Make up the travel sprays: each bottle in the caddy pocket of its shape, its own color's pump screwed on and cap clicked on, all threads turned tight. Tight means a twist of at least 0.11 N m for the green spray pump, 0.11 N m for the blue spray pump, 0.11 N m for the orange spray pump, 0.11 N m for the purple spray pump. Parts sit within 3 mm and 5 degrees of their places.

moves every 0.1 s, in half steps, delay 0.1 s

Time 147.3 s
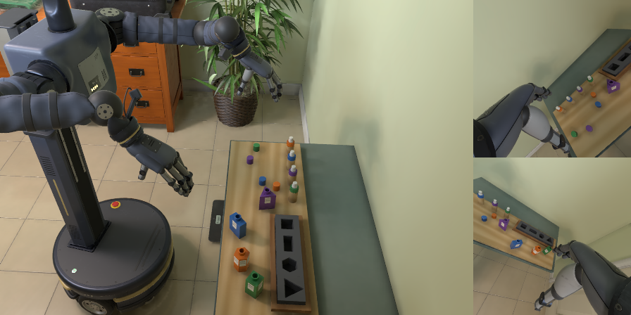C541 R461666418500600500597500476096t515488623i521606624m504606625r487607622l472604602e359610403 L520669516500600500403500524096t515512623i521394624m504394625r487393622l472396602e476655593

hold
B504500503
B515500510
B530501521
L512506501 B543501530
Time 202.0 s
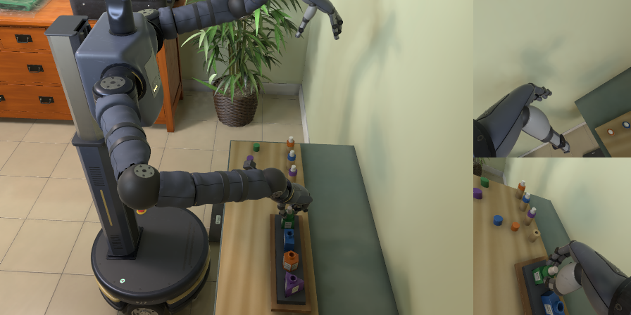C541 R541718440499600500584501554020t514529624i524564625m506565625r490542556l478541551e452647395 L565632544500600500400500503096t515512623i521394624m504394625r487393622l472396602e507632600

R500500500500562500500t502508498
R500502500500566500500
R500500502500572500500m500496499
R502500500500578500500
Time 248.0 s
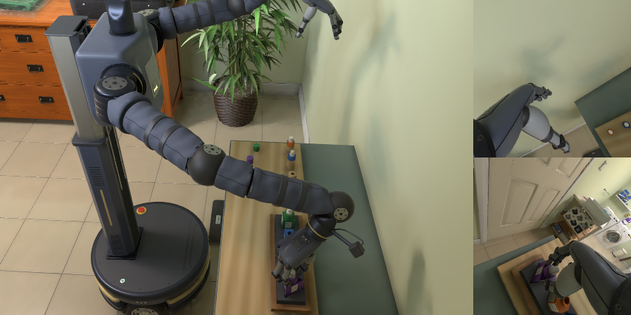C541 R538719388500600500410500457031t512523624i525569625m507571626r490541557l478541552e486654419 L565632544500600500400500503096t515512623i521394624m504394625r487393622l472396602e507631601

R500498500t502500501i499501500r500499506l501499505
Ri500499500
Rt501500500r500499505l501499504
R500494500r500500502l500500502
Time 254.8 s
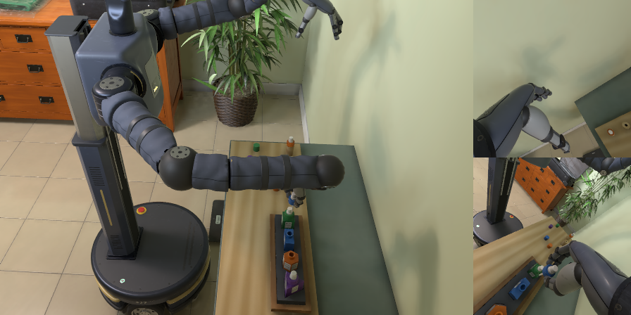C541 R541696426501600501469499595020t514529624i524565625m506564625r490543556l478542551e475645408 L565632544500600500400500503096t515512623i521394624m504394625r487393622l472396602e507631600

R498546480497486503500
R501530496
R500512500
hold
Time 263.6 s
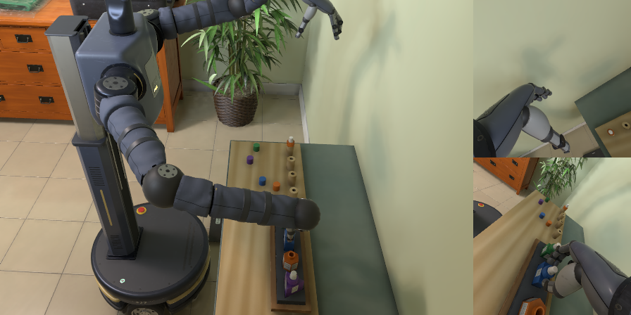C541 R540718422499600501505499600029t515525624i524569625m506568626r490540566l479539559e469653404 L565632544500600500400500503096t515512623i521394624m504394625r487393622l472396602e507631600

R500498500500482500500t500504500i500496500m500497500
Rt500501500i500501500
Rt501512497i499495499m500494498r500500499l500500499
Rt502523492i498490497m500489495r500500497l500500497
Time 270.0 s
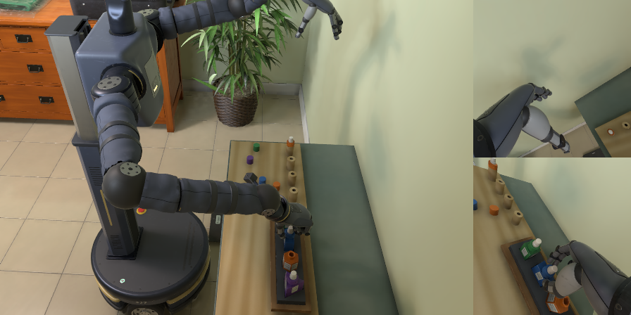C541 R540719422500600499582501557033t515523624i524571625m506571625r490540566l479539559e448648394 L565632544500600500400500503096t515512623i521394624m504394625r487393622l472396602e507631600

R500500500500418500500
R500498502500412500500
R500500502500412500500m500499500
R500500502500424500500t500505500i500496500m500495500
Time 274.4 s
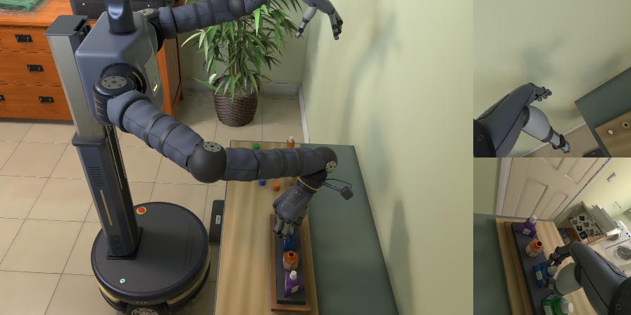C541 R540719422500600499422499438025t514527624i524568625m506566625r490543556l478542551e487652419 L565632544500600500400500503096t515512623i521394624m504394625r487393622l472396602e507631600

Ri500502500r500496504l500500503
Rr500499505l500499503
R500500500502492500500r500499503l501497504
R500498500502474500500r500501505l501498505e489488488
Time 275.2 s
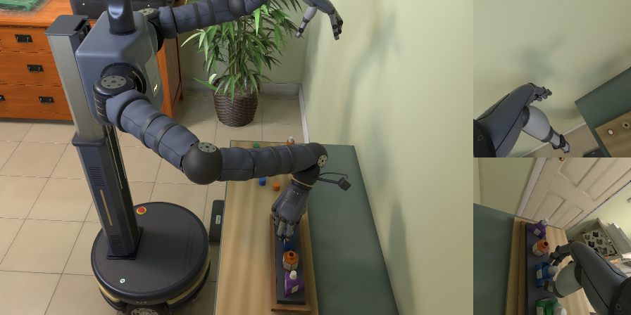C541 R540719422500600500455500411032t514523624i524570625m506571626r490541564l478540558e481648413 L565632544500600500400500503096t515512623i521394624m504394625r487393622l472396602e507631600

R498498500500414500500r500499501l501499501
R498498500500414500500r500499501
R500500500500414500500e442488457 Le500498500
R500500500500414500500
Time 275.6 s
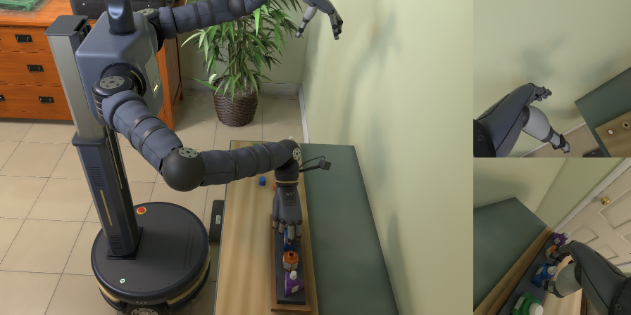C541 R540719422500600500520500402032t514523625i524570625m506571626r490540566l479539560e469646404 L565632544500600500400500503096t515512623i521394624m504394625r487393622l472396602e507631600

R498500500500414500500
R498500498500412498500
R500500498500412498500
R500500498502414500500e437496475 Le500500498
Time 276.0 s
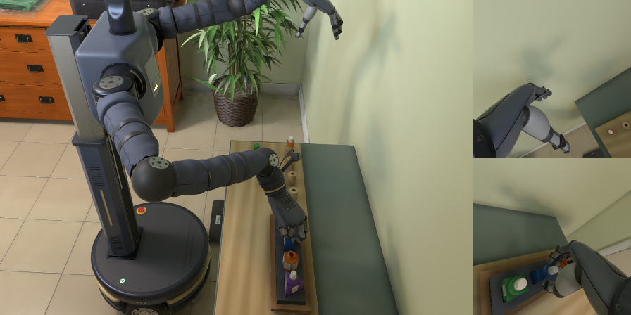C541 R540719422500600500577500436032t514523625i524570625m506571626r490540566l479539560e454646396 L565632544500600500400500503096t515512623i521394624m504394625r487393622l472396602e507631600

R500500498502418500500
R500500498500424500500
R500500498500428500500
R502498498502434500500
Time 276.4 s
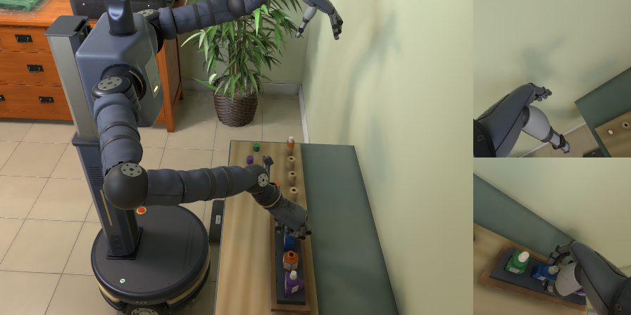C541 R540719422499600500600501492032t514523625i524570625m506571626r490540566l479539560e445646393 L565632544500600500400500503096t515512623i521394624m504394625r487393622l472396602e507631600

R502498498500440500500
R500500498500442500500
R500500500500440500500
R500500500500438498500
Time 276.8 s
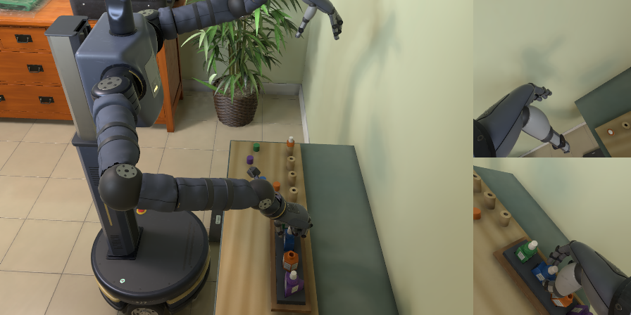C541 R540719422499600500593500537032t514523625i524570625m506571626r490540566l479539560e446646393 L565632544500600500400500503096t515512623i521394624m504394625r487393622l472396602e507631600

R500500500500436498500e524520507 Le500502500
R500500502500426500500
R500500502500416500500
R502498502500412500500
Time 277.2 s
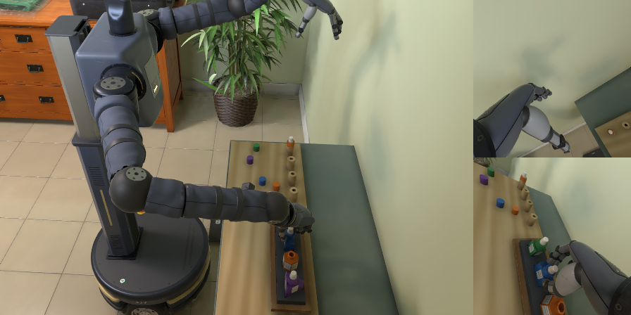C541 R540719422500600500561500579032t514523625i524570625m506571626r490540566l479539560e454650396 L565632544500600500400500503096t515512623i521394624m504394625r487393622l472396602e507631600

R500500500500418500500t501506500i500496501m500495500
R500500502500436500500
R500500500500458500500i500495500m500495500
R498498500500480500500t500505499i499496499m500497499
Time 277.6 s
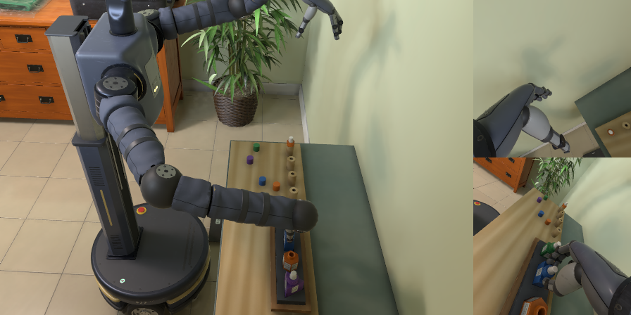C541 R540719422500600501511499599024t515528625i524567626m506566626r490540566l479539560e466653402 L565632544500600500400500503096t515512623i521394624m504394625r487393622l472396602e507631600

Rt501512497i499494498m500494498r500500498l500500498
Rt501518494i499492497m500492496r500500497l501500497
R500500500t501516495m500493497
Ri499492498m500492497r500500497l501500497
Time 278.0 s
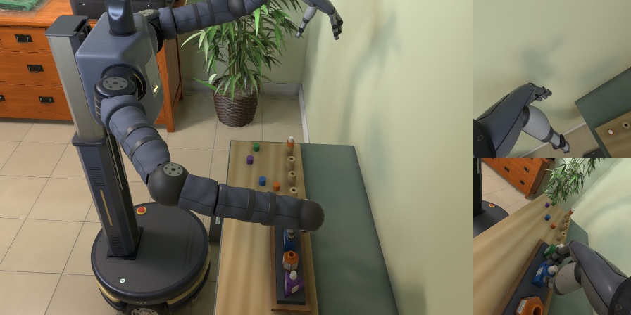C541 R540719422500600501506499600019t516531624i524565625m506565625r490540564l479539558e467653402 L565632544500600500400500503096t515512623i521394624m504394625r487393622l472396602e507631600

R500500500500504500500t501516495i498491498r500500497
R500500500500520500500l500500497e481490490
R498498500500542500500t501515496r499500497
R498498500500564500500t501514496i499493498m500493498l500500498
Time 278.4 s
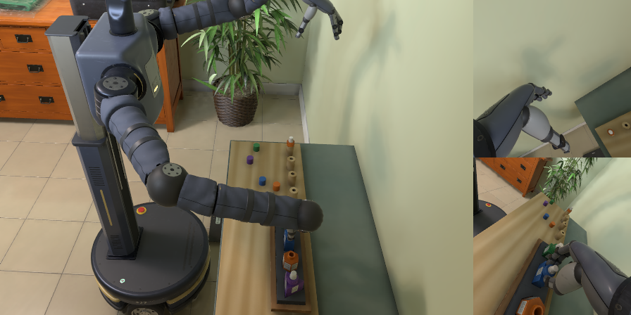C541 R540719422500600500517500599019t515531624i524565625m506565625r491540561l479539555e463652400 L565632544500600500400500503096t515512623i521394624m504394625r487393622l472396602e507631600

R498500500500580500500t501512496r500501497l500501498
R498500500500586500500t501511497i499494499m500494498
R500500500500584500500t501510497i499495499r500501498
R500500500500574500500m500495498r499501499l500501499e460482486
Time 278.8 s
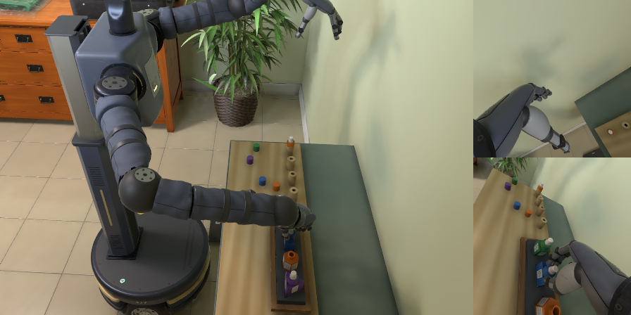C541 R540719422500600500570500572020t515530624i524564625m506565625r490541558l479540552e449650394 L565632544500600500400500503096t515512623i521394624m504394625r487393622l472396602e507631600

R500500500500566500500t501509498i499496499
R500500500500562500500t501508498m500496499r500501499l500501499
R498500502500560500500r500501499l500501499
R500500502500560500500t502508498
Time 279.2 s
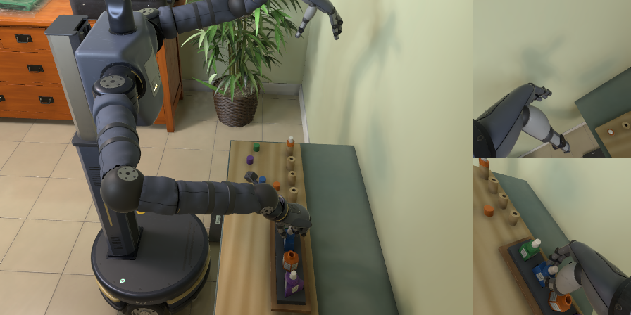C541 R540719422500600500595500530020t515529624i524565625m506565625r490542557l478541551e444647393 L565632544500600500400500503096t515512623i521394624m504394625r487393622l472396602e507631601

R500500500500562500500i500497499r500501499
R500500500500570500500r500501500e511516504 Le500500498
R502500500500580500500t502507498
R502500500500586500500t501508498
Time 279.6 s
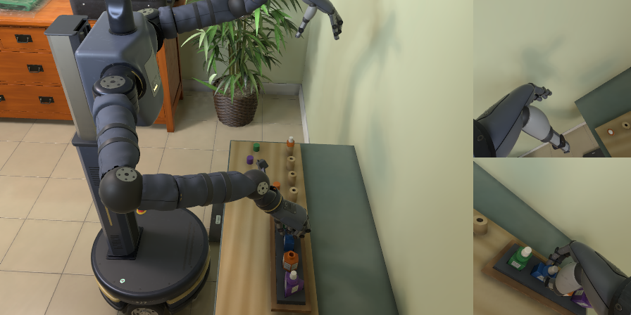C541 R540719422500600500598500480020t515530624i524565625m506565625r490543556l478541551e447649393 L565632544500600500400500503096t515512623i521394624m504394625r487393622l472396602e507631600

R502500500500588500500t501511497i499495499m500494498l500500501
R502500500500590500500t502520494i498491497m500491496r500500501
R502500500500590502500t504527490i498487496m499487494
R500500502500590502500e576504537
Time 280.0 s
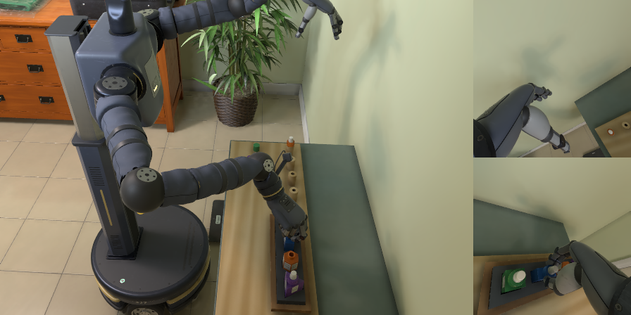C541 R540719422501600501564500423019t515530624i524564625m506565625r490543557l478541551e460652398 L565632544500600500400500503096t515512623i521394624m504394625r487393622l472396602e507631600

R500500502500590502500i498487496r500500499
R500500500498590502500l501500499
R500502500500590502500t503525491
R500502500500590502500
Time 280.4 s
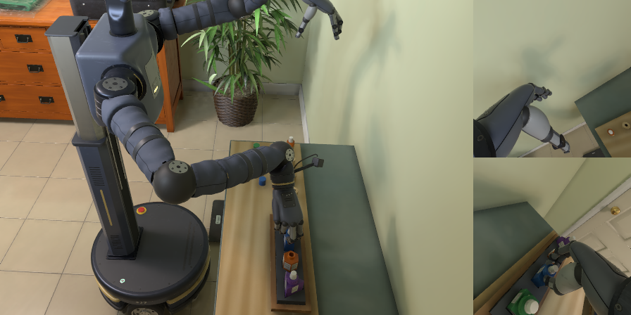C541 R540720422501600500502500400018t515531624i525564625m505564625r490543556l478541551e474655407 L565632544500600500400500503096t515512623i521394624m504394625r487393622l472396602e507631600

R500502500500590502500t505523492i498489497m500488496e551516546
R500502500500582502500t507522493i498490497m500488496
R498502500500572502500t509520493i497492497e534496534
R498502500500552500500t510518494m500489495e526484523
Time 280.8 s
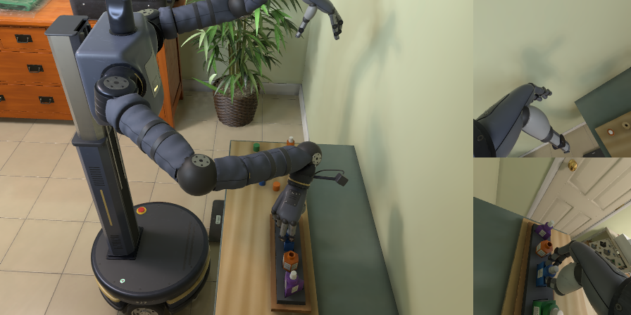C541 R541720422500600500442500419018t510531624i525563625m505565625r490543556l478541551e483656416 L565632544500600500400500503096t515512623i521394624m504394625r487393622l472396602e507631600

R500500498500534500500t511517495i497493498m500491497e513484513
R498500500502520500500
R498500500500512500500t508514496i499495498m500493497e505490505
R500500500500508500500t502505499i500498499m500497499
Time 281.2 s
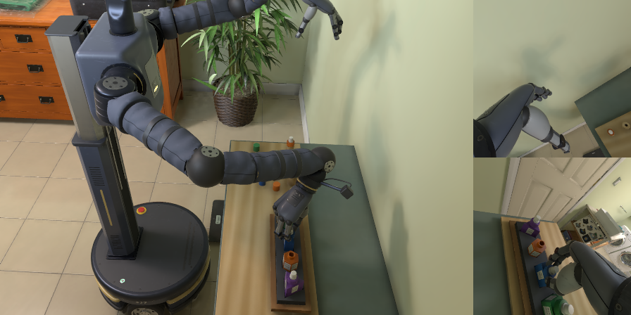C541 R540720422500600500424500435019t512530624i524563625m506565625r490543556l478541551e486654419 L565632544500600500400500503096t515512623i521394624m504394625r487393622l472396602e507631600

R500500500500506500500t499499500i500501500m500501500e503488503
R500498500t499498500i500502500m500502500e505488503
R500498500500502500500t500497500i500503500m500503500e505490503
Rt500496500i500504500m500504500
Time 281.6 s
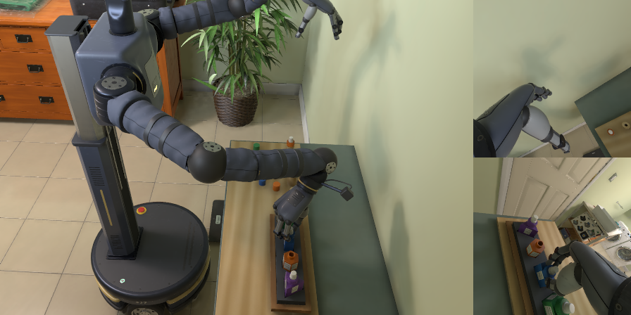C541 R540720422500600500422500437023t510528624i524565625m506567625r490543556l478541551e487652419 L565632544500600500400500503096t515512623i521394624m504394625r487393622l472396602e507631600

Rt502495500i499505500r500499502l500500503
Rt503496500r500498506l500499503
Rt504498500r500499505l501498506
R500496500i500501501m500501500r500499503l500499504
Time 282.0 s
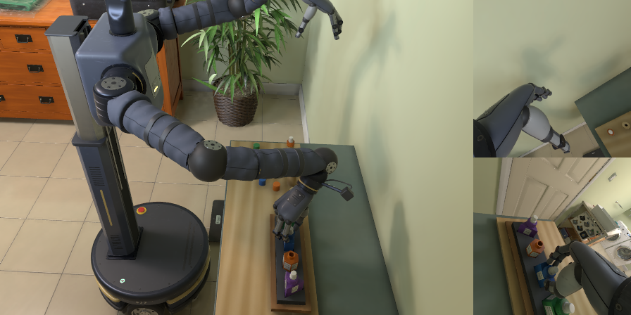C541 R540720422500600500422500438032t513523624i524570625m506570626r490541560l478541553e487651419 L565632544500600500400500503096t515512623i521394624m504394625r487393622l472396602e507631600

R500482500r500500502l500500503e502484500
R499464504500498500500t501498500i500502500m500503499r500500502l500500502e497466497
R500446520500484500500m500502500r500500502e498448500
R505438542500468500500r500500502e501436506
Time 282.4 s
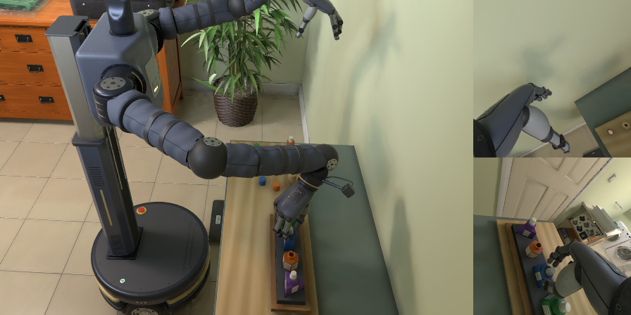C541 R541714423500600500423500436035t515522624i524571625m506572625r490541563l478540558e487644419 L565632544500600500400500503096t515512623i521394624m504394625r487393622l472396602e507631600

R510460572500444500500r500500502l500500501e507446515
R511490598500424500500e513470520
R513504608500416500500r500499502e518484525
R513506608500416500500l501499501e521484530
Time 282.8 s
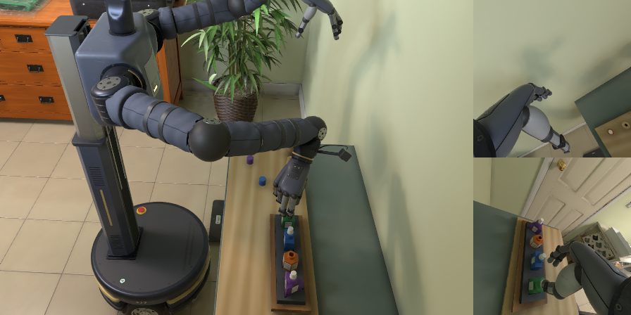C541 R542708440500600500461500408037t515521624i524572625m506573626r490541565l478540559e489636423 L565632544500600500400500503096t515512623i521394624m504394625r487393622l472396602e507631600

R513506608500416500500e519486529
R513508608500414500500e519492529
R513508608500414500500e516492527
R511506608502416500500e516502525
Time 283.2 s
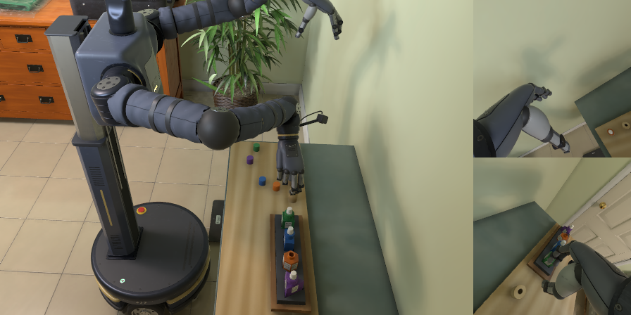C541 R545709464500600500526500403037t515521624i524572625m506573626r490540566l479539560e494634430 L565632544500600500400500503096t515512623i521394624m504394625r487393622l472396602e507631600

R513506608502416500500e513502520
R513508606500416500500e513500522
R513508606500416500500e514500526
R513508608502416500500e511498522
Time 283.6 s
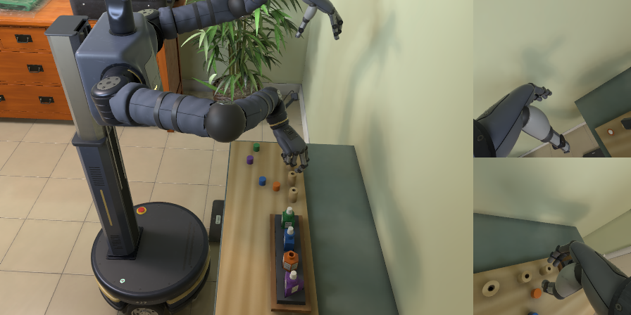C541 R548711488500600499579500439037t515521624i524572625m506573626r490540566l479539560e497634436 L565632544500600500400500503096t515512623i521394624m504394625r487393622l472396602e507631600

R513506608502416500500e511500522
R513506606502416500500e511504522
R514508601502418500500e515510530
R513508595502424500500e515510532
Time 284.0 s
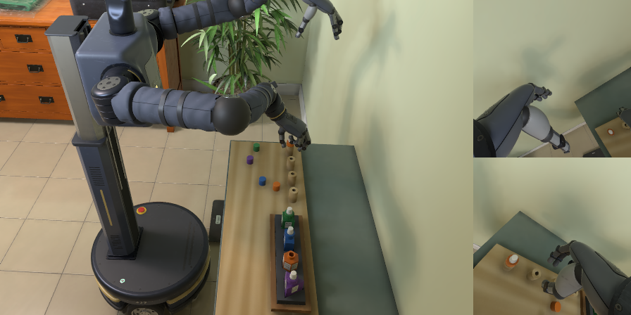C541 R550712510500600499600500492037t515521624i524572625m506573626r490540566l479539560e499634441 L565632544500600500400500503096t515512623i521394624m504394625r487393622l472396602e507631600

R512504573502442500500e509504525
R508502545502464500500
R505500521502484500500
hold
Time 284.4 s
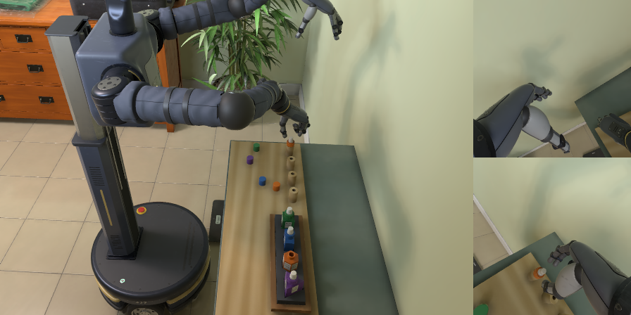C541 R552713527500600499593500538037t515521624i524572625m506573626r490540566l479539560e502635447 L565632544500600500400500503096t515512623i521394624m504394625r487393622l472396602e507631600

R500500498502500500500
hold
R500502500
R500514500
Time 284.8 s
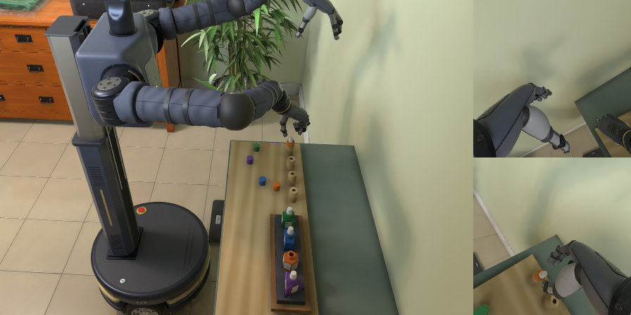C541 R552713527500600500592500539037t515521624i524572625m506573626r490540566l479539560e502636447 L565632544500600500400500503096t515512623i521394624m504394625r487393622l472396602e507631600

R500528498
R500536498500500502500
R500538498t500503500i500497500m500495499
R500534498t500504500i500496500
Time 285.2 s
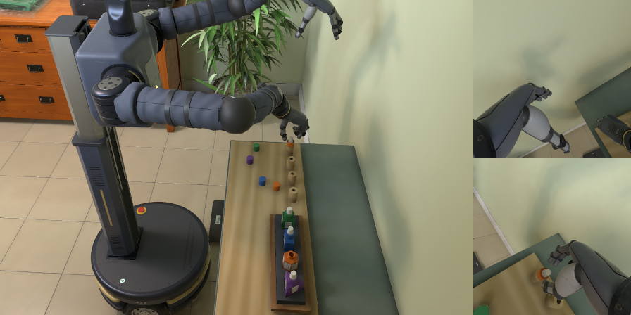C541 R552720527499600500592500539037t515521624i524572625m506573626r490540566l479539560e502641447 L565632544500600500400500503096t515512623i521394624m504394625r487393622l472396602e507631600

R500522500i500496500m500495500
R498512500t500503500i500496500m500496500
R500506500t500503500i500496500m500496500
Rt500503500i500496500
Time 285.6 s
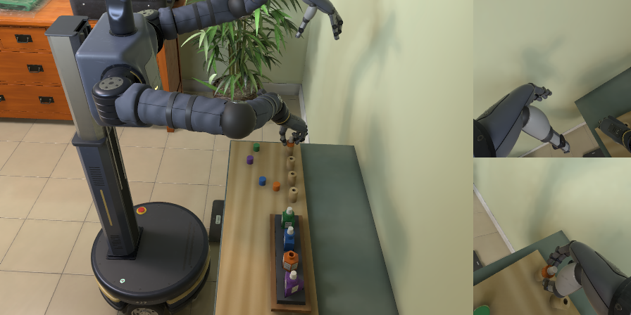C541 R552724527499600500592500539028t515525624i524568625m506567625r490540566l479539560e503643448 L565632544500600500400500503096t515512623i521394624m504394625r487393622l472396602e507631600

Rt500503500
R498500500t500499500i500501500m500501500
Rt501512497i499495498m500495498r500501498l500501499
R500498500t502524492i498489496m500489495r500500497l500500497e500492502
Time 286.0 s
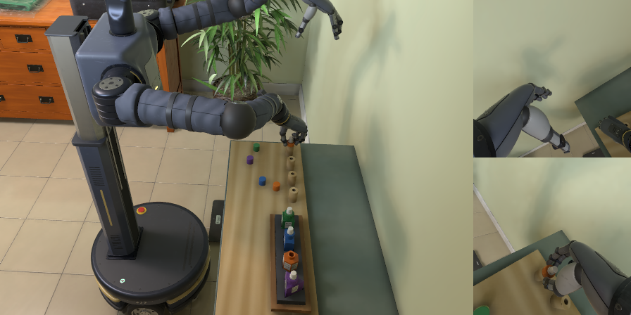C541 R552724527499600500592500539024t515526624i524566625m506565625r490540566l479539560e503643448 L565632544500600500400500503096t515512623i521394624m504394625r487393622l472396602e507631600

R500484500t503528489i498486495m500486494e500484502
R500466498t503526491r500500497l501500497e497474497
R498444490500496500500t502524491m499487495r500500497
R496430474500492500500t502523492i498487496l501501498
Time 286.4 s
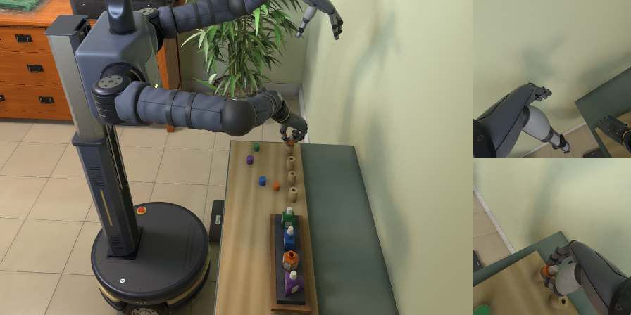C541 R552721526499600500592500538019t515530623i523564625m506564624r491540563l479539557e502640448 L565632544500600500400500503096t515512623i521394624m504394625r487393622l472396602e507631601

R494442444500484500500t502521493i499489497m499489496r500500497l500500498
R489468412500474500500t502518494i499490497m500491496l500500498e458474419
R488480398500470500500t501516495i499491498m501492497r499500497l500500498e448480413
R490484396500468500500t501513496i499493498m501494498l500501498e443486416
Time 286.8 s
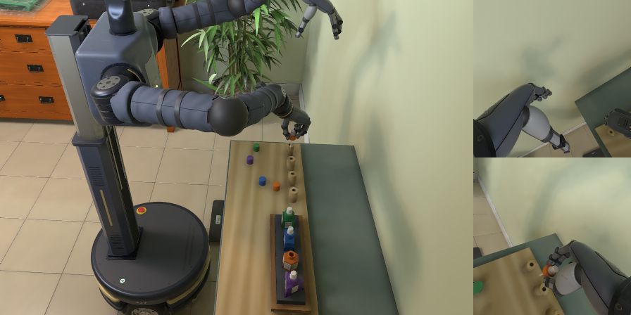C541 R551709512500600500585500552019t515530624i524564625m505563624r491540560l479539554e493631430 L565632544500600500400500503096t515512623i521394624m504394625r487393622l472396602e507631600

R488486398500468500500t501512497r500501498
R488484400500468500500t501510497i499494498m500495498l500501499
R488482400500468500500t501510498i499495499l500501499
R488484398498468500500r499501499
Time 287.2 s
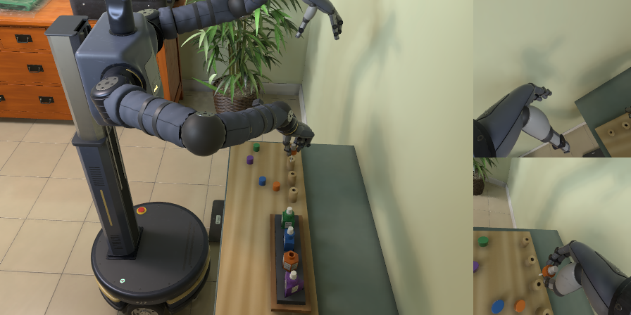C541 R548705489500600501571499571020t515529624i524564625m507563625r491541557l479541552e479633413 L565632544500600500400500503096t515512623i521394624m504394625r487393622l472396602e507631600

R488484398498468500500t501512497l500501499
R488486398500468500500r499501499e453524461
R488484400500468500500t501511497r500502499
R488482400498468500500t501510497
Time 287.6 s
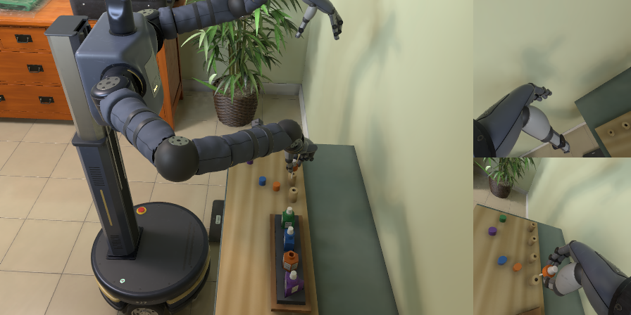C541 R546702469500600501555500584020t515529624i524564625m507563625r490541556l478542551e470638405 L565632544500600500400500503096t515512623i521394624m504394625r487393622l472396602e507631600

R488486400498468500500t501509497
R490484400500468500500
R490484400500468500500t502510497e493504495
R488484398498468500500t502513497i498494498m499494498e500496500
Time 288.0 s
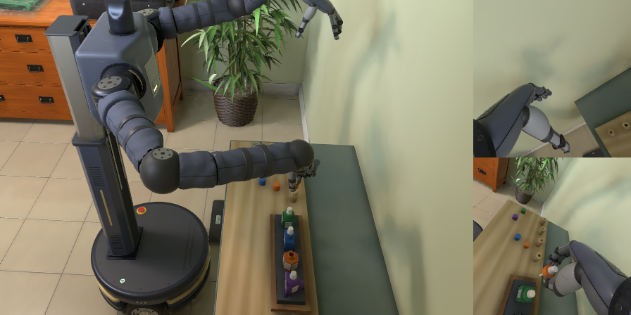C541 R543698444500600501530499595020t515528624i524564625m507563625r490543556l478542551e463642400 L565632544500600500400500503096t515512623i521394624m504394625r487393622l472396602e507631601

R488484400498468500500t502515496i498493498m499493497e507498505
R488484400498470500500t502516496i499492498e518500508
R490486400498470500500t502516495i499491497m500492497e526498515
R491494402498470500500e540498522
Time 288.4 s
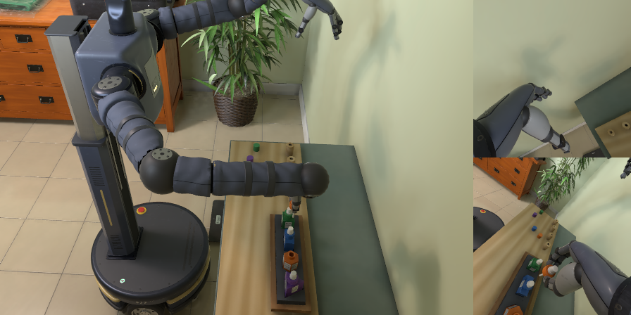C541 R541694421500600501507499600019t516529624i524564625m506563625r490543556l478542551e466642402 L565632544500600500400500503096t515512623i521394624m504394625r487393622l472396602e507631600

R492520418498474502500t501515496
R493546438498480500500
R497552468496488501500t501514496i499493498
R500542490m500494498
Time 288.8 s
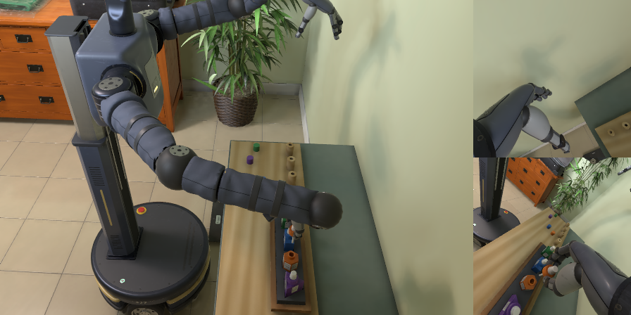C541 R539699406500600502491498600019t515529624i524563625m506563625r490543556l478542551e472644406 L565632544500600500400500503096t515512623i521394624m504394625r487393622l472396602e507631600

R500522500t501514496
Rt501513497
Ri499494499
Rt502512497
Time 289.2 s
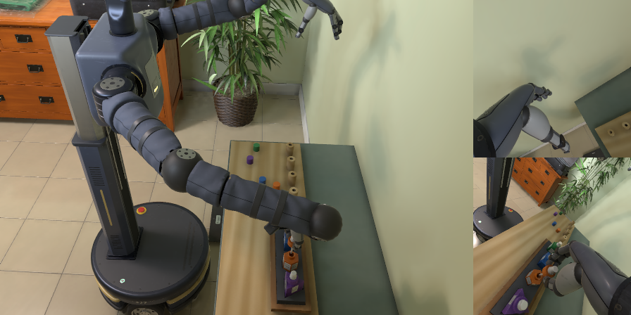C541 R539704404500600500489500599020t515528624i524563625m506563625r490543556l478542551e474647407 L565632544500600500400500503096t515512623i521394624m504394625r487393622l472396602e507631600

R500500500t501511497m500495498
R502506500t501510497i499495498
R502512502t501509498m500496499
R502514502t501508498i499496499
